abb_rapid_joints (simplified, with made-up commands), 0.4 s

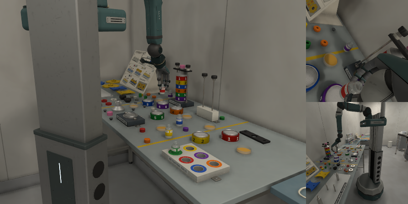R joints 6 72 104 -29 0, 557 -35 120, -6 1 -100, 99 -10 -6, 23, tips 16 28 124, 24 66 125, 6 66 125. Torso joints 980. Base. Camera -742 -731 444, 83 48 -27, 51 -86 1
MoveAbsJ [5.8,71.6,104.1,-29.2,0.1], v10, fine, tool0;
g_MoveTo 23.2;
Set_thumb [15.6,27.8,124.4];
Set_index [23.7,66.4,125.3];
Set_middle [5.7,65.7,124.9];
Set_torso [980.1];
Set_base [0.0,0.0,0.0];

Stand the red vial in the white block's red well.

MoveAbsJ [15.3,70.6,116.8,-40.5,0.3], v300, fine, tool0;
g_MoveTo 8.4;
Set_thumb [16.4,37.6,122.2];
Set_index [22.9,61.3,124.2];
Set_middle [5.7,61.0,123.3];
Set_base [0.1,0.0,0.0];
